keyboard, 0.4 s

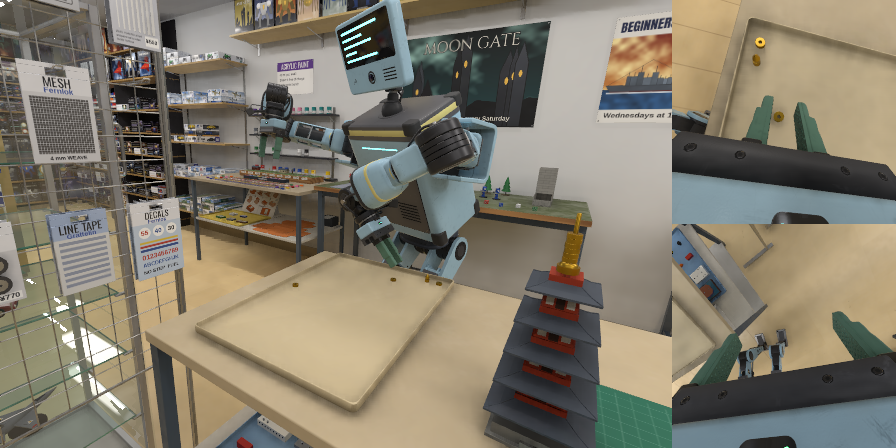R -238 72 1241, -14 98 -11, -58 0 81, 110. L 168 323 871, 54 76 -36, -55 0 -83, 27. Base. Camera 386, 1 25 97, 100 -3 0

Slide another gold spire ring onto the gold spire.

L> a1 f7 w1
